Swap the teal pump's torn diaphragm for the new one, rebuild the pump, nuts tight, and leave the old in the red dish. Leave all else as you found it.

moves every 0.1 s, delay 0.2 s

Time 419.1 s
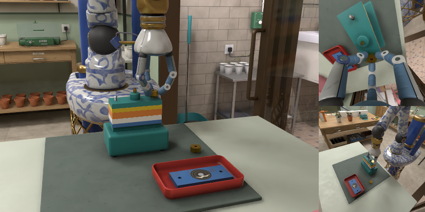C518 R497550446500600500567500574021t500481646i515508646m484510646e457449506

R499499500501558500500
R499499500501559500500
R499499500500559500500
R500500500500558500500
R500500500501558500500
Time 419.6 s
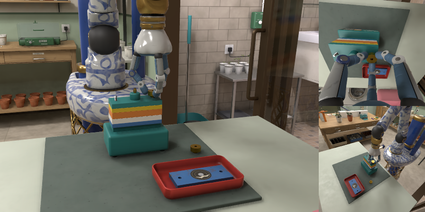C518 R497550446500600500596500473021t500482646i516509646m484510646e460448508

R499499500501555500500t500507497i490495495m508494496
R500499501500536500500t500502499i496498499m503498499
R500499501500511500500t500499500i500501500m499500500
R500499500500479500500t500499500i501501500m499501500
R500500500500453500500t500498500i502501500m498501500
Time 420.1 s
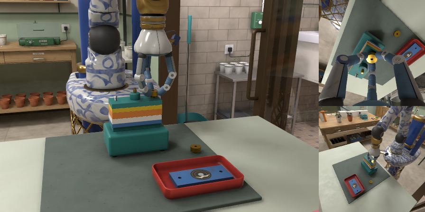C518 R497550446500600500533500405021t500481646i516509646m484510646e462448509

R499500500500442500500t500498500
R499500500499441500500t500498500
R500500500499441500500i502500500
R500499501500441500500i502501500m499500500
R500499500500442500500
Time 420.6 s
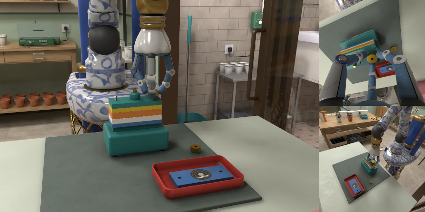C518 R497550446500600500584500447027t500479646i518510647m482512646e460448508

R500500500500441500500t500499500m499500500
R500500500500441500500m499500500
R500500500499441500500
R500499500499441500500e491501497
R500499500500441500500t500502501i497499500m502499501
